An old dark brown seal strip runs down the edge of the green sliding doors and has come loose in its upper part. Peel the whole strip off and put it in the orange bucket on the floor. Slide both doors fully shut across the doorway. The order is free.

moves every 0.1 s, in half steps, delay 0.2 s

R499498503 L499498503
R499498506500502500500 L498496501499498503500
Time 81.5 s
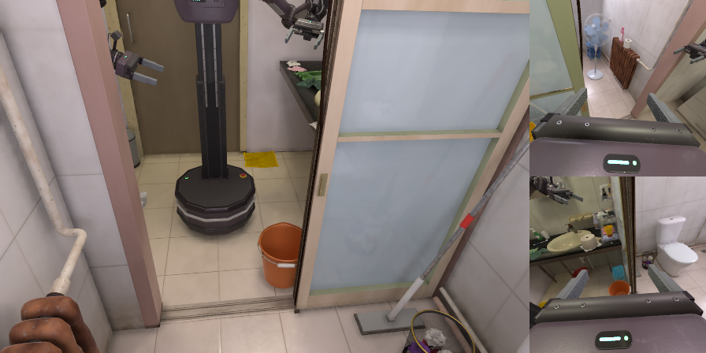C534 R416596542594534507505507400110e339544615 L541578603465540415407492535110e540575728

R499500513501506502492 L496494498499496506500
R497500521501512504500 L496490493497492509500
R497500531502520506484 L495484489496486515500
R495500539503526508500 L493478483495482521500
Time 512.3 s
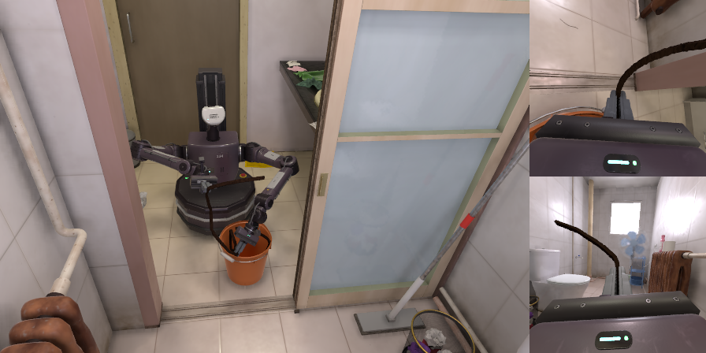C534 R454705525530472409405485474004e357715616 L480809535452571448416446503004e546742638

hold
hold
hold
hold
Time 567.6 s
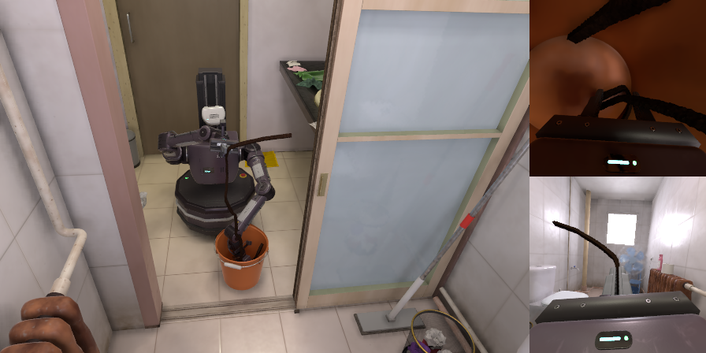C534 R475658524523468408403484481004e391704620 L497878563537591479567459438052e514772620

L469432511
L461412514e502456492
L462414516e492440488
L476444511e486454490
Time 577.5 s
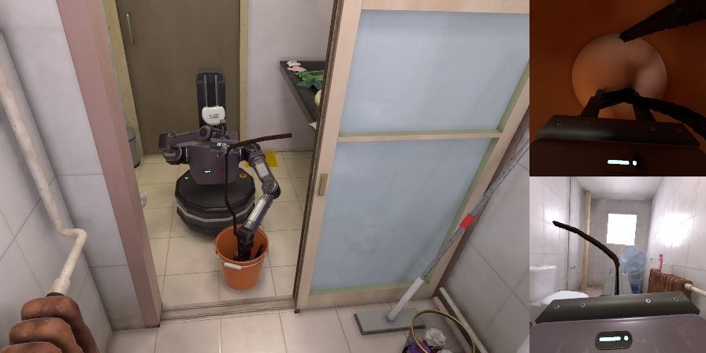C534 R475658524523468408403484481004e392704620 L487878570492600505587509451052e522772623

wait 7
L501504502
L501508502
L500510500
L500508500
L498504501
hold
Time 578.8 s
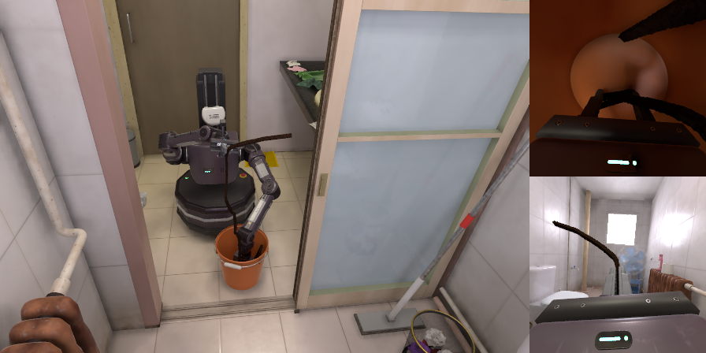C534 R475658524523468408403484481004e392704620 L487880570492600505587509451052e522773623

hold
hold
hold
hold
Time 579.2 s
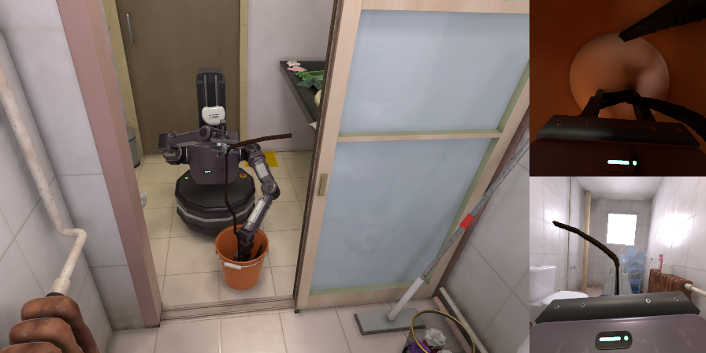C534 R475658524523468408403484481004e392704620 L487881570492600505587509451052e521773623

hold
hold
hold
hold
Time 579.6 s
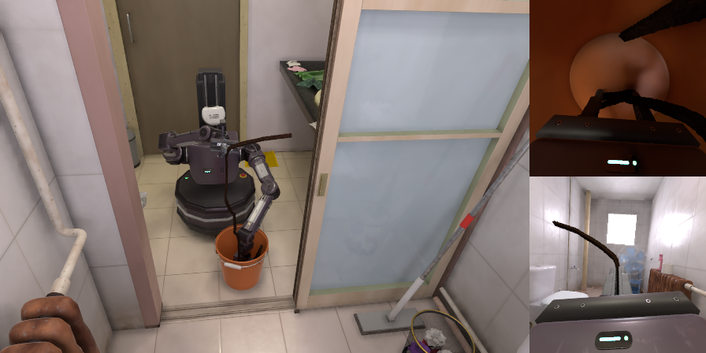C534 R475658524523468408403484481004e392704620 L487881570492600505587509451052e522773623

hold
hold
hold
hold
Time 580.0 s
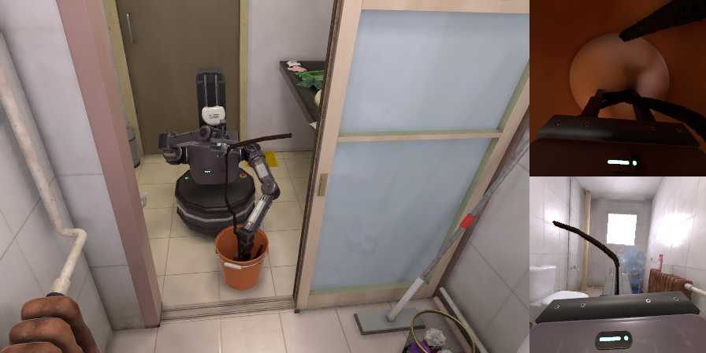C534 R475658524523468408403484481004e392704620 L487881570492600505587509451052e522773623

hold
hold
L500502500e493498497
L500506500
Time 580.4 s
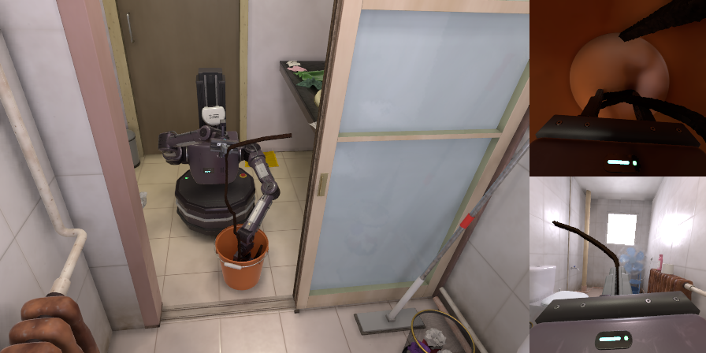C534 R475658524523468408403484481004e392704620 L487881570492600505587509451052e522773623

L500508500
L501510502
hold
hold
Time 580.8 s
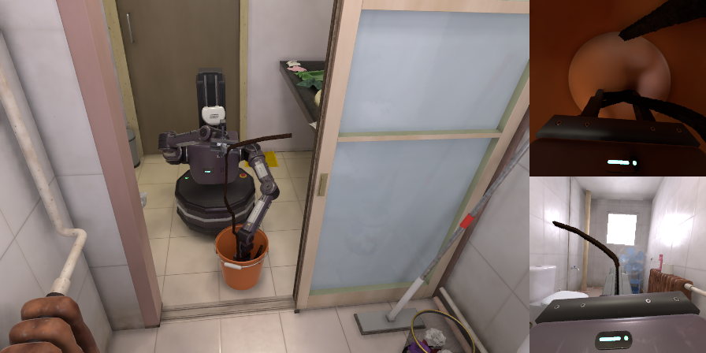C534 R475658524523468408403484481004e391704620 L487882569492600504587509451052e520773623

hold
hold
hold
hold
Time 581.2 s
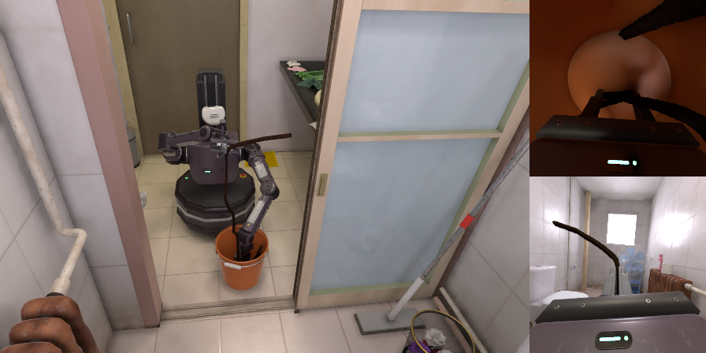C534 R475658524523468408403484481004e391704620 L487882569492600504587509451052e520774623

hold
hold
hold
hold
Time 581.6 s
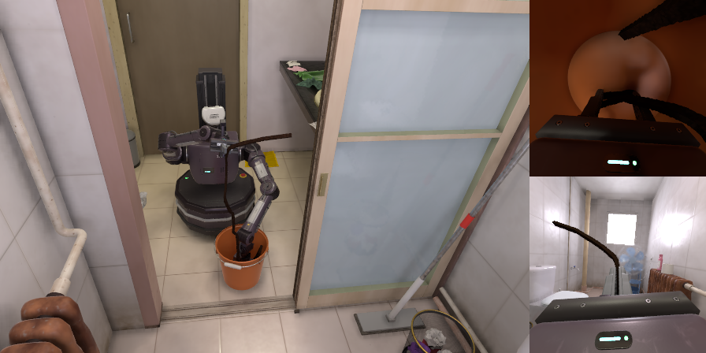C534 R475658524523468408403484481004e392704620 L487882569492600504587509451052e520774623

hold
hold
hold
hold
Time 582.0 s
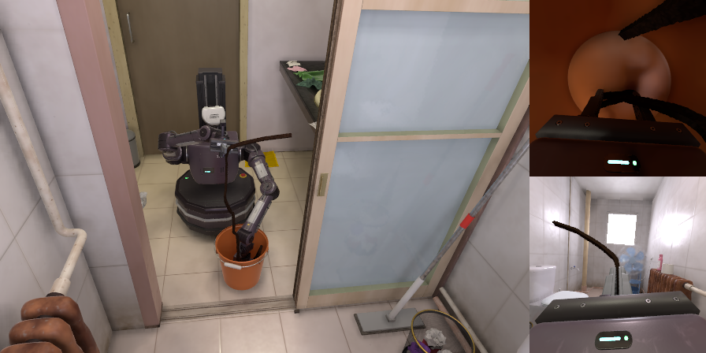C534 R475658524523468408403484481004e392704620 L487882569492600504587509451052e520774623

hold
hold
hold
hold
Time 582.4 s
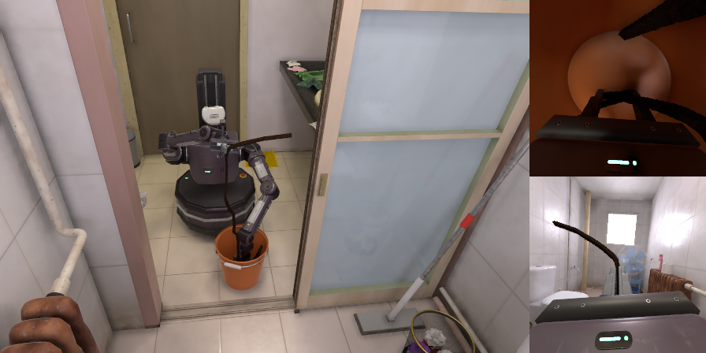C534 R475658524523468408403484481004e392704620 L487882569492600504587509451052e520774623

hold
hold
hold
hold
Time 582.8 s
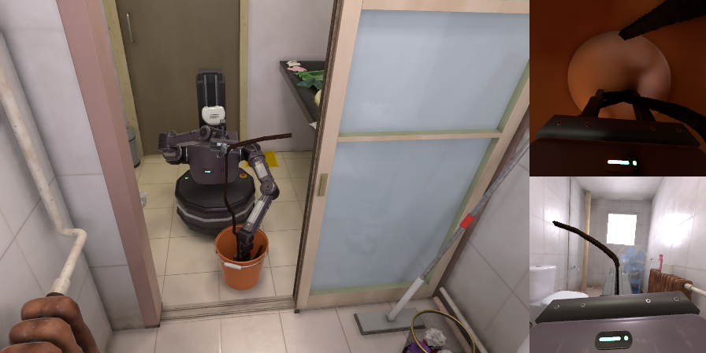C534 R475658524523468408403484481004e392704620 L487882569492600504587509451052e520774623

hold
L498502504500500500511
L493502507500500500523
L490502510
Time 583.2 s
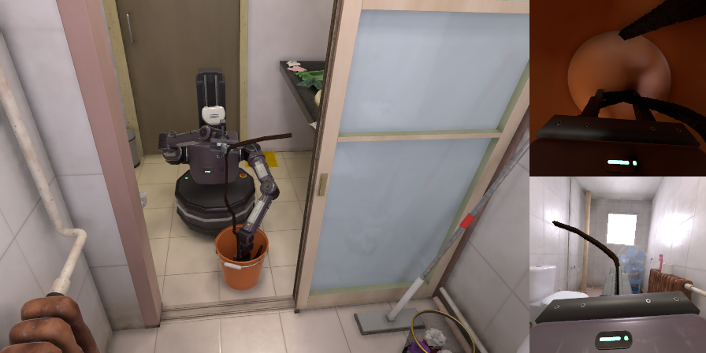C534 R475658524523468408403484481004e392704620 L486882569493600504587508451052e521773623

L486502512501498502535
L486500512
L491500508502500499528
L493502507
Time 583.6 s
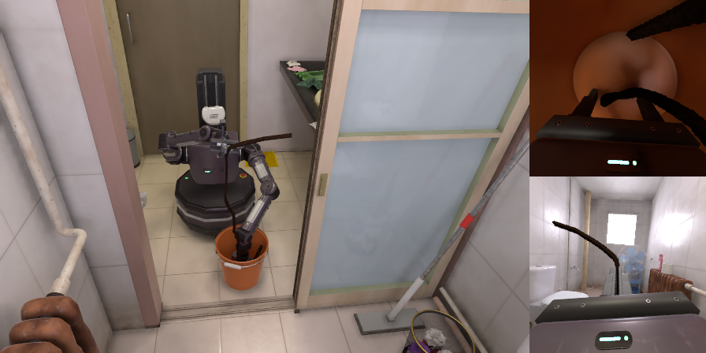C534 R475658524523468408403484481004e391704620 L483882571492600504587509451086e521774623

L491502508500500500511
L488502511
L493502507
L492502506
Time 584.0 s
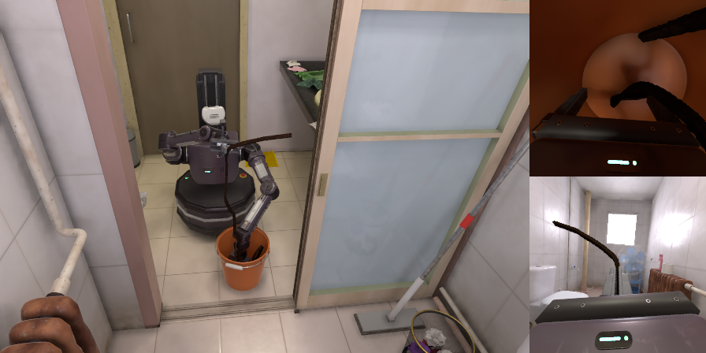C534 R475658524523468408403484481004e392704620 L482882572493600504587508451110e521774623

hold
hold
L496502505
hold
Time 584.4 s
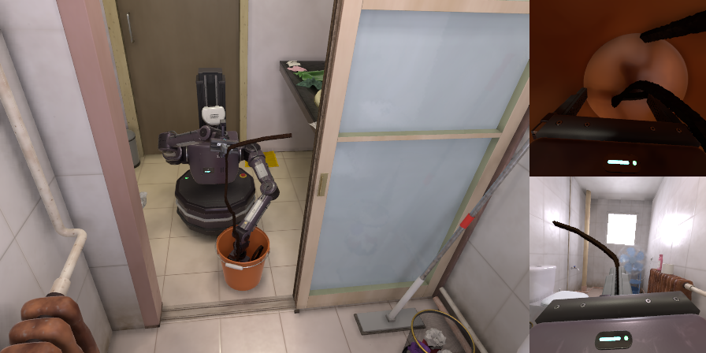C534 R475658524523468408403484481004e392704620 L481882573494600504587507451110e521774623

hold
hold
hold
hold
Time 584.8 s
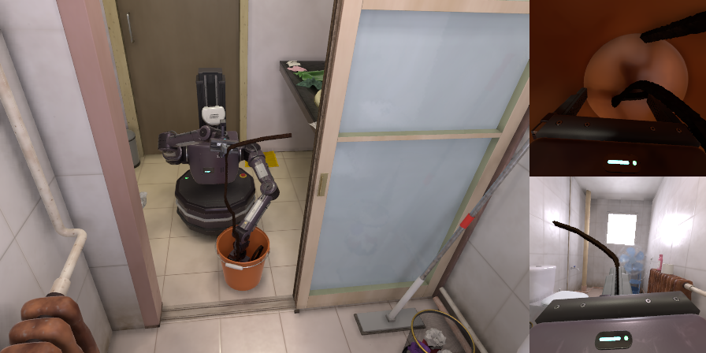C534 R475658524523468408403484481004e391704620 L481882573494600504587507451110e521774623

hold
hold
hold
hold
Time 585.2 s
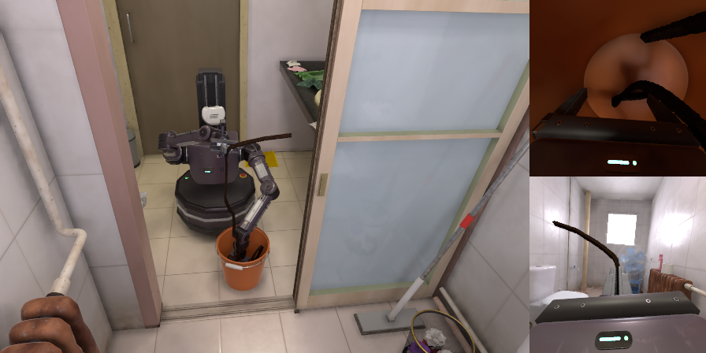C534 R475658524523468408403484481004e391704620 L481882573494600504587507451110e521774623

hold
hold
hold
hold
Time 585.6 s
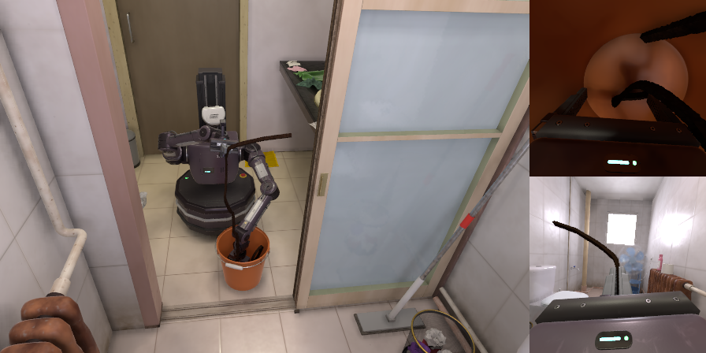C534 R475658524523468408403484481004e391704620 L481882573494600504587507451110e521774623

hold
hold
hold
L496486505
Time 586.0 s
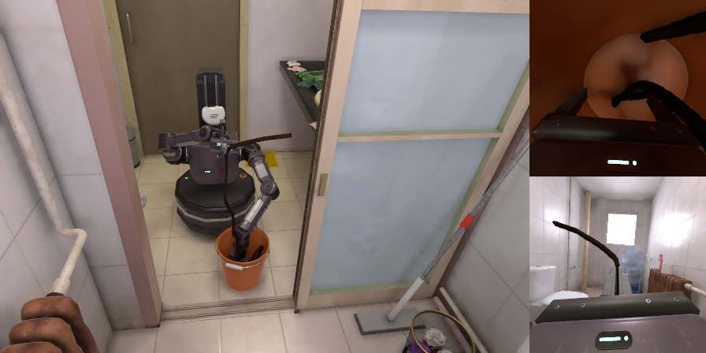C534 R475658524523468408403484481004e391704620 L481882573494600504587507451110e521774623

L496474505
L500478500
hold
hold
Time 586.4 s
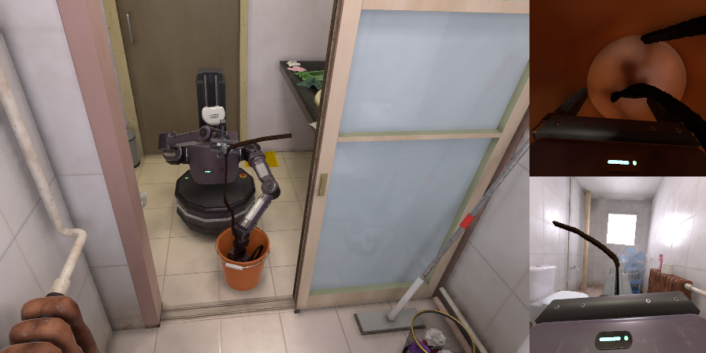C534 R475658524523468408403484481004e391704620 L481878573493600504587508451110e522772623

hold
hold
hold
hold
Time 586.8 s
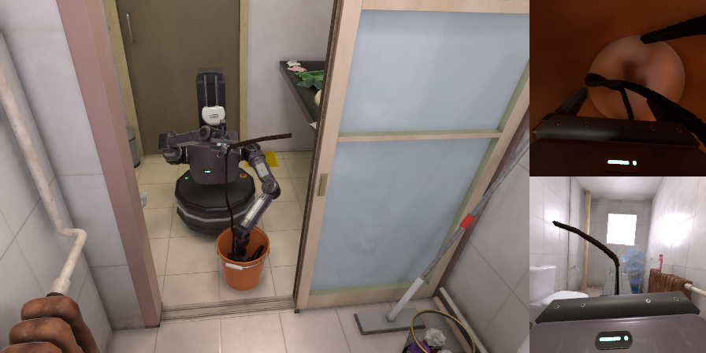C534 R475658524523468408403484481004e392704620 L481878573493600504587508451110e522772623

hold
hold
hold
hold
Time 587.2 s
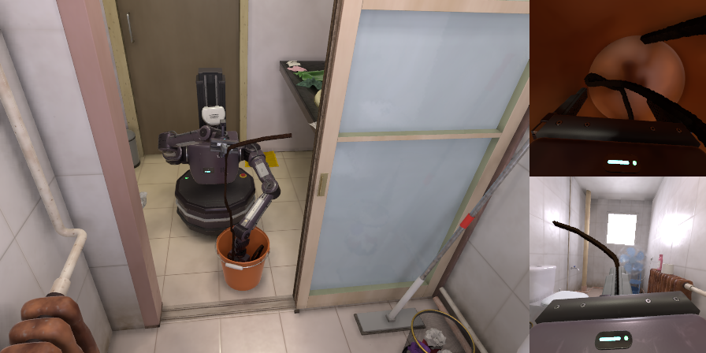C534 R475658524523468408403484481004e392704620 L481878573493600504587508451110e522772623

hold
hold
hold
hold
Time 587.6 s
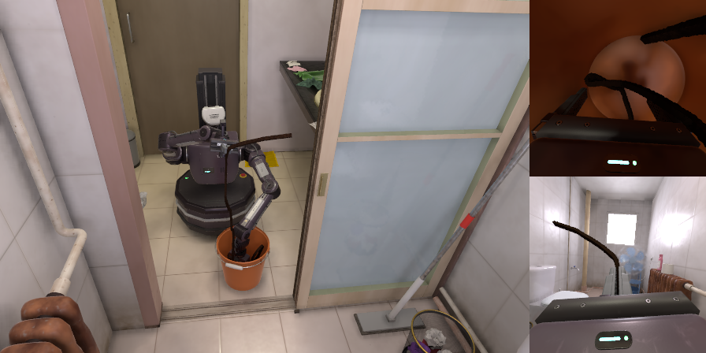C534 R475658524523468408403484481004e392704620 L481878573493600504587508451110e522772623

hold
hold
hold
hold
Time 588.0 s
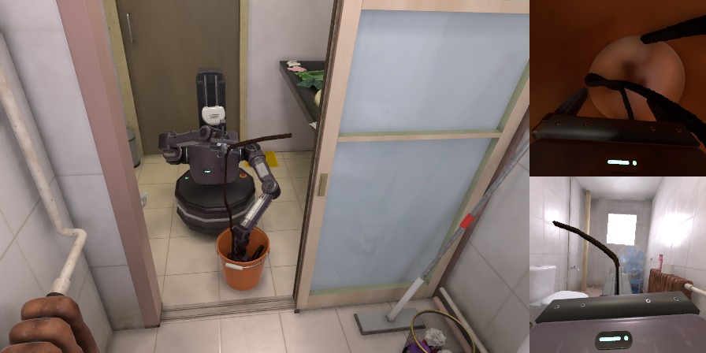C534 R475658524523468408403484481004e392704620 L481878573493600504587508451110e522772623

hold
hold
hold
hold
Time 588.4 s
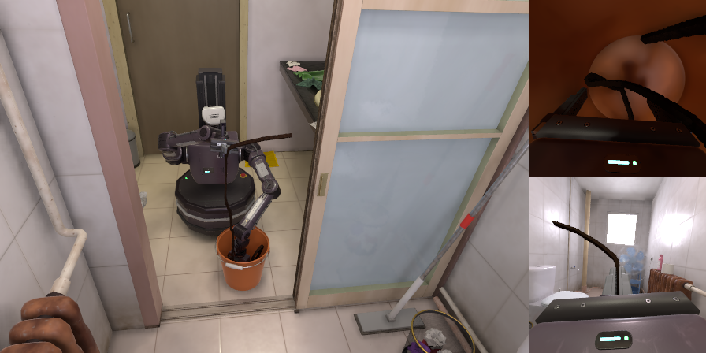C534 R475658524523468408403484481004e392704620 L481878573493600504587508451110e522772623

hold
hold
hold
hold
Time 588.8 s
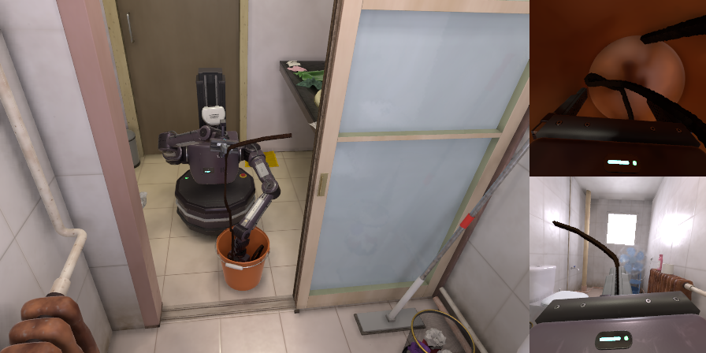C534 R475658524523468408403484481004e392704620 L481878573493600504587508451110e522772623

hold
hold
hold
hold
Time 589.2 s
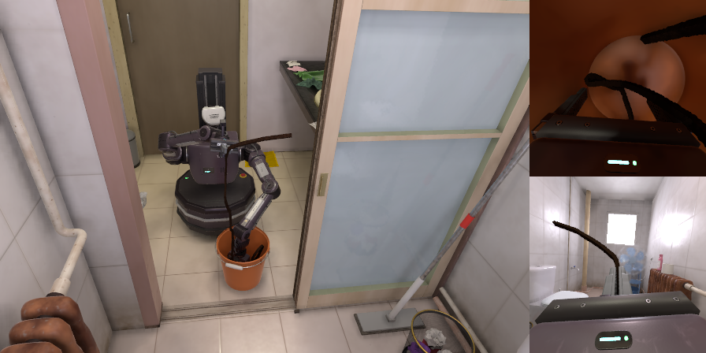C534 R475658524523468408403484481004e392704620 L481878573493600504587508451110e522772623

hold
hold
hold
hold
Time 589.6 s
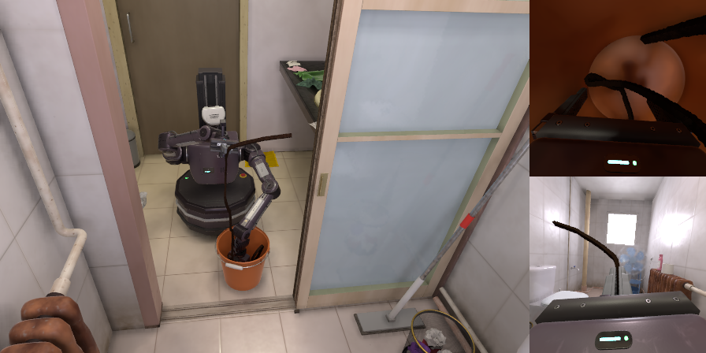C534 R475658524523468408403484481004e392704620 L481878573493600504587508451110e522772623

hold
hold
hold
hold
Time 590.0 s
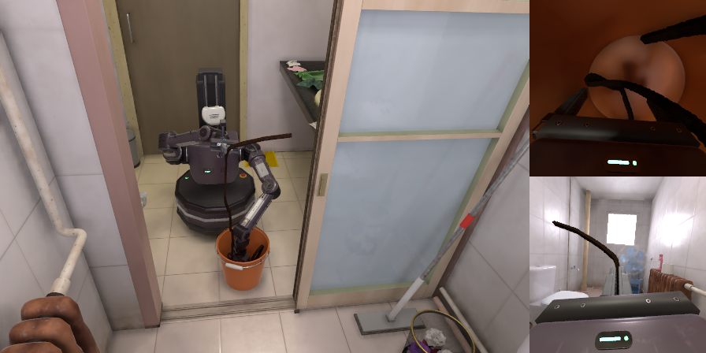C534 R475658524523468408403484481004e392704620 L481878573493600504587508451110e522772623

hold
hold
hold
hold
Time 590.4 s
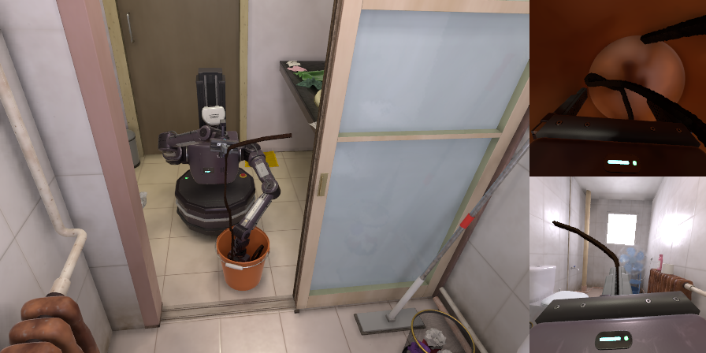C534 R475658524523468408403484481004e392704620 L481878573493600504587508451110e522772623

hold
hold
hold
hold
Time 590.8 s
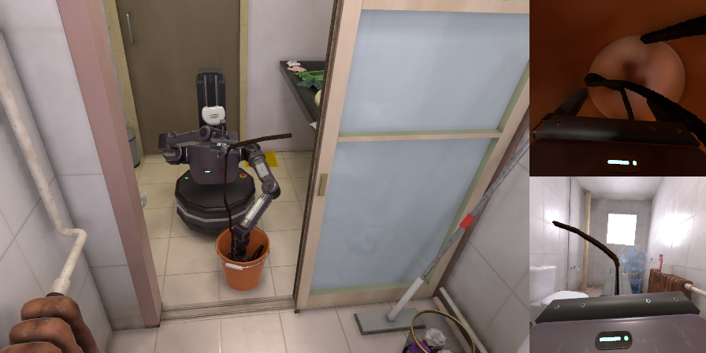C534 R475658524523468408403484481004e392704620 L481878573493600504587508451110e522772623

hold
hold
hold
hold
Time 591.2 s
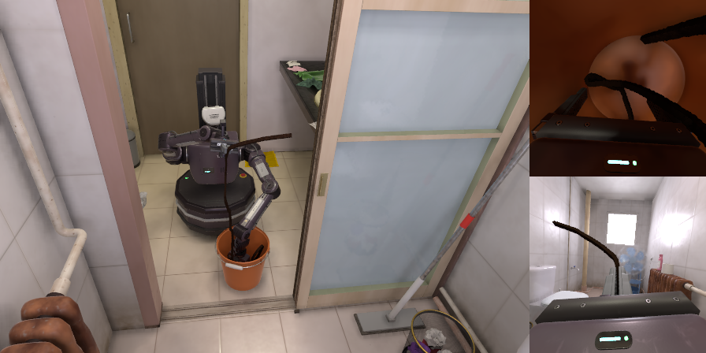C534 R475658524523468408403484481004e392704620 L481878573493600504587508451110e522772623

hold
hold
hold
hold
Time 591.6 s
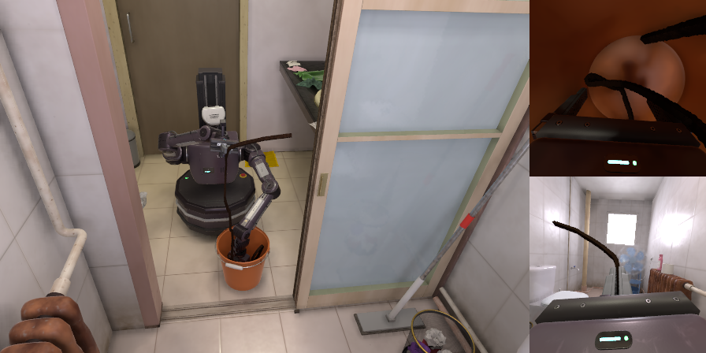C534 R475658524523468408403484481004e392704620 L481878573493600504587508451110e522772623

L500486500
L498474501500500500478
L496478501501500502500
L494490502499500503460
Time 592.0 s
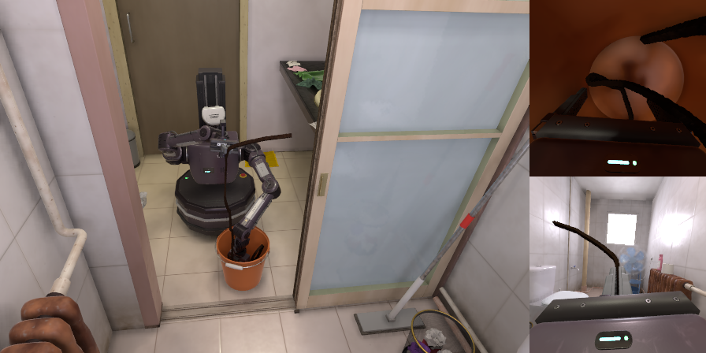C534 R475658524523468408403484481004e392704620 L480876573493600504587508451110e523771623

L492496503499500506460
L487498506500500507460
L483498507500500507465
L485498506499500506460
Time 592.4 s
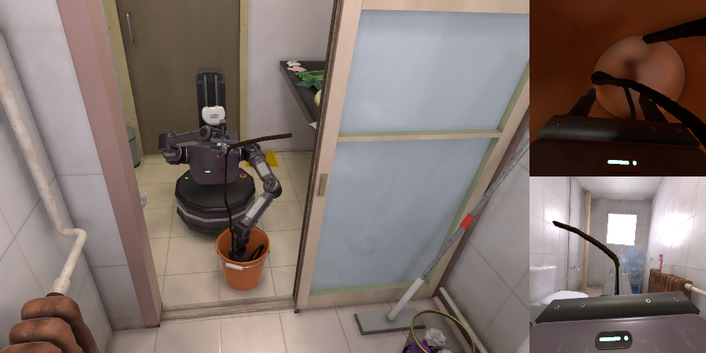C534 R475658524523468408403484481004e392704620 L479875574489599505586512451065e525771624

L487498506499500506500
L487500506499502506474
L489500505501502504500
L489498505501500504500
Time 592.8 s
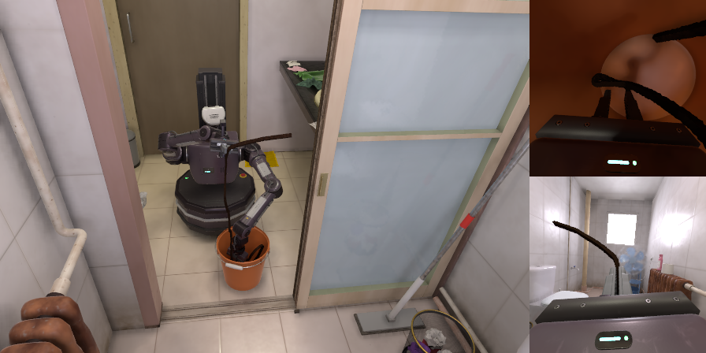C534 R475658524523468408403484481004e391704620 L475874575485599504586515451011e526771625

hold
hold
hold
hold
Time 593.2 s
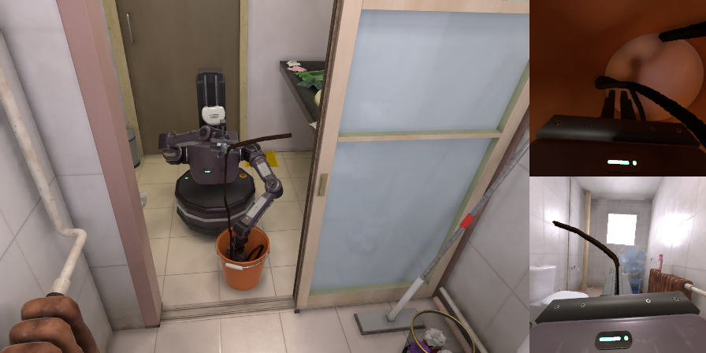C534 R475658524523468408403484481004e392704620 L474874576483598504585517451010e526772625

hold
hold
hold
hold
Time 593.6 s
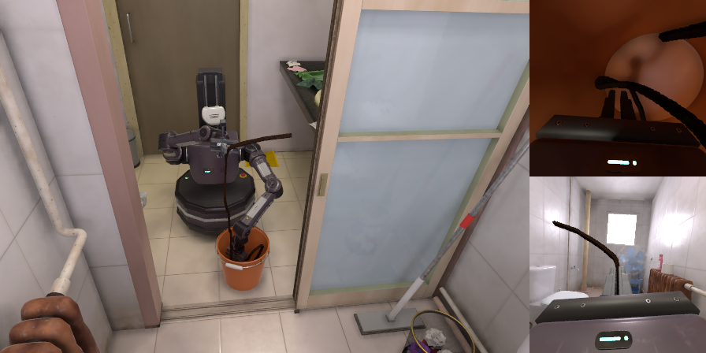C534 R475658524523468408403484481004e392704620 L474874576483598504585517451010e526772625

hold
hold
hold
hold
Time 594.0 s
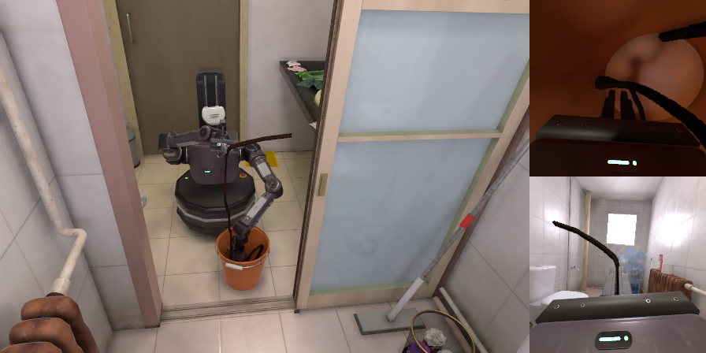C534 R475658524523468408403484481004e392704620 L474874576483598504585517451010e526772625

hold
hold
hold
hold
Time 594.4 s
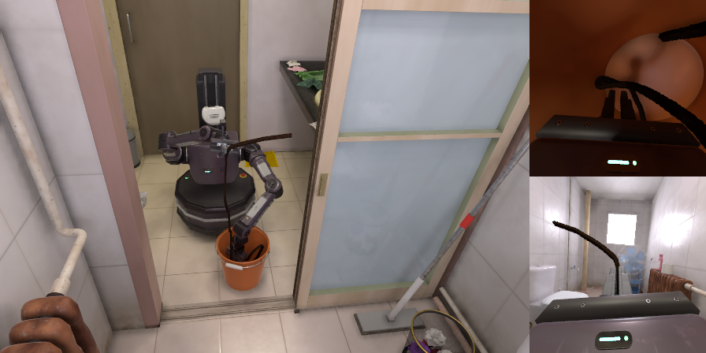C534 R475658524523468408403484481004e392704620 L474874576483598504585517451010e526772625

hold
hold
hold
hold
L480530492502502513500e482520498
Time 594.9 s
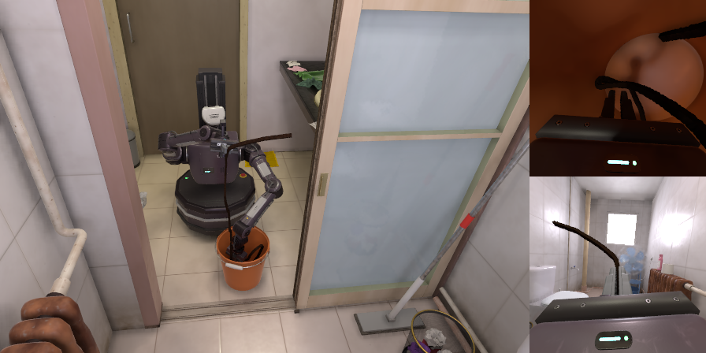C534 R475658524523468408403484481004e392704620 L474874576483598504585517451010e526772625

L466558485502504525500e466542496
L474544491501504519500e476532500
hold
hold
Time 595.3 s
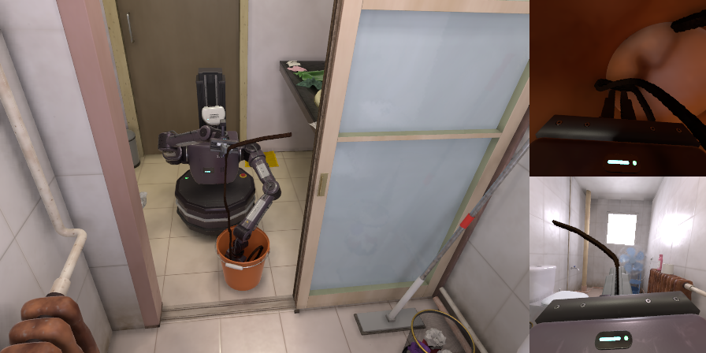C534 R475658524523468408403484481004e391704620 L469882574472596506582527449009e522777624

hold
hold
hold
hold
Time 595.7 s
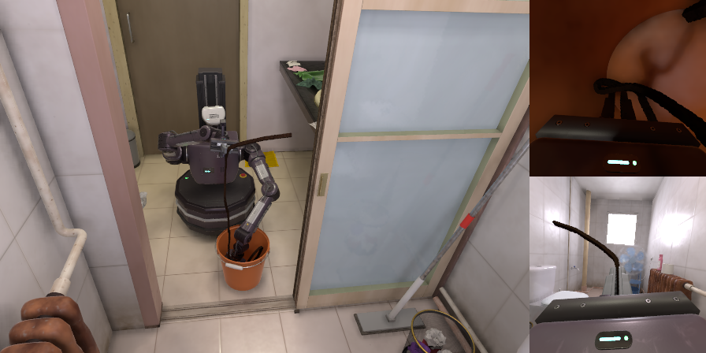C534 R475658524523468408403484481004e391704620 L469882574471595506581528449009e522777624

hold
hold
hold
hold
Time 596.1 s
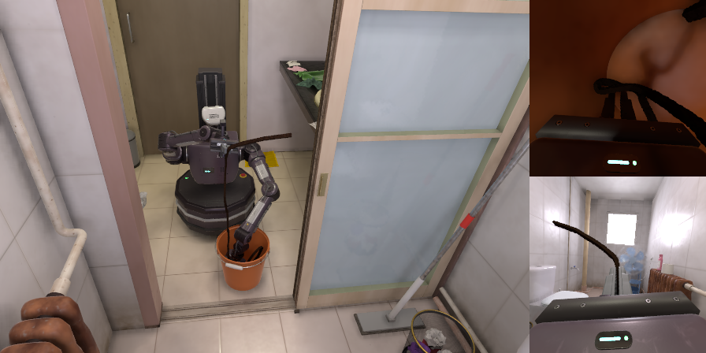C534 R475658524523468408403484481004e391704620 L469882574471595506581528449009e522777625

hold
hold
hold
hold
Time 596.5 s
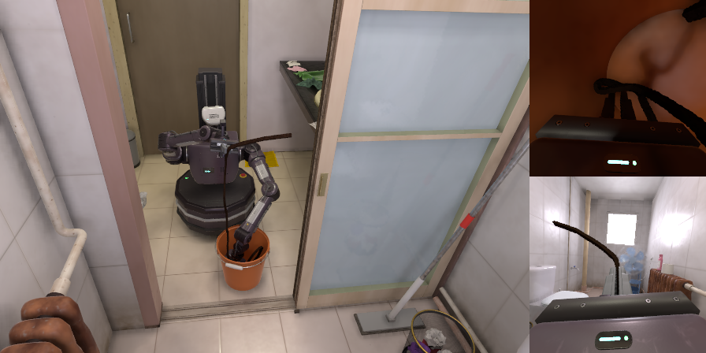C534 R475658524523468408403484481004e391704620 L469882574471595506581528449009e522777625

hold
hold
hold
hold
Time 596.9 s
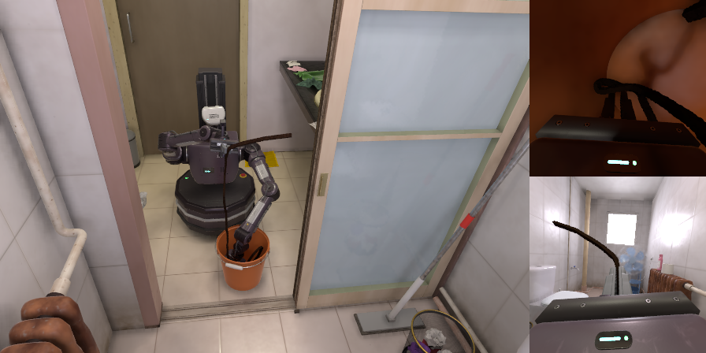C534 R475658524523468408403484481004e391704620 L469882574471595506581528449009e522777625

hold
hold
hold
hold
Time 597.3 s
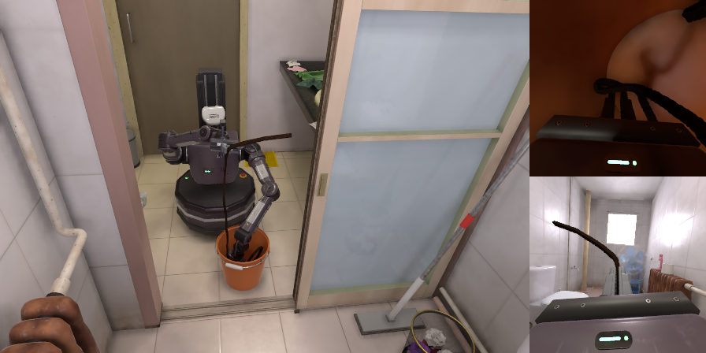C534 R475658524523468408403484481004e391704620 L469882574471595506581528449009e522777625

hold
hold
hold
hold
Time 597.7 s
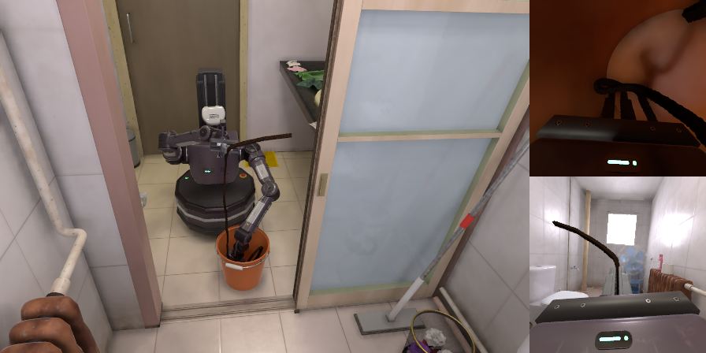C534 R475658524523468408403484481004e391704620 L469882574471595506581528449009e522777625

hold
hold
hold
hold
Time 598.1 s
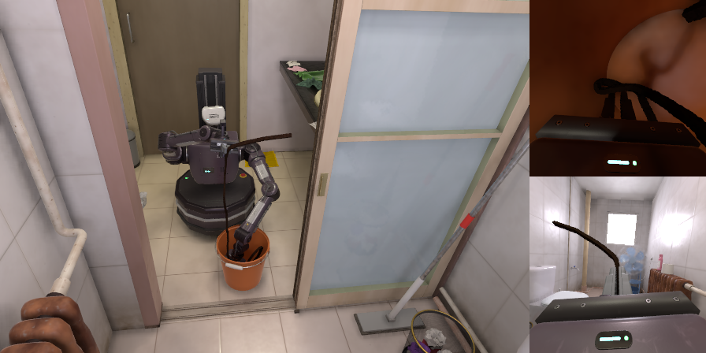C534 R475658524523468408403484481004e391704620 L469882574471595506581528449009e522777625

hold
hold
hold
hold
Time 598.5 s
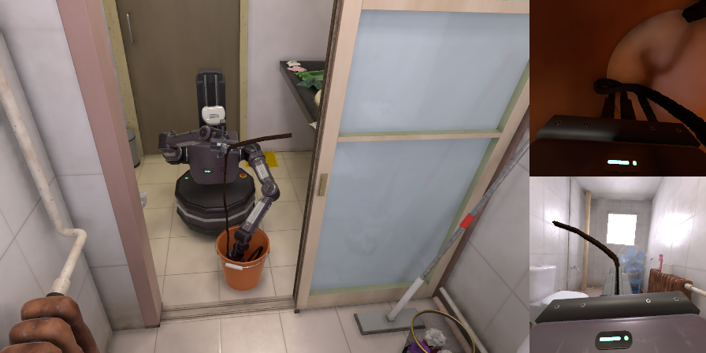C534 R475658524523468408403484481004e391704620 L469882574471595506581528449009e522777625

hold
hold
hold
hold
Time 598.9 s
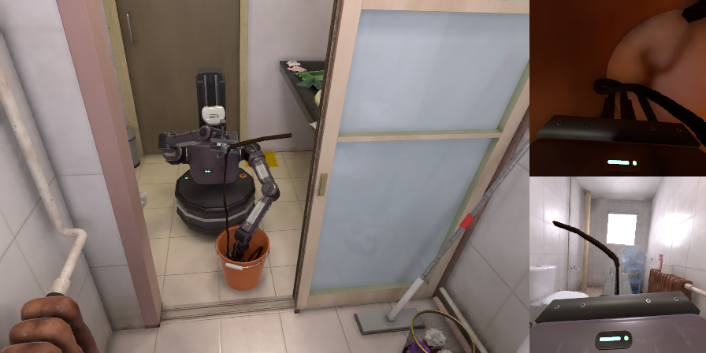C534 R475658524523468408403484481004e391704620 L469882574471595506581528449009e522777625

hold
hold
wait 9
L506462501499500496500
L508424502499500491500
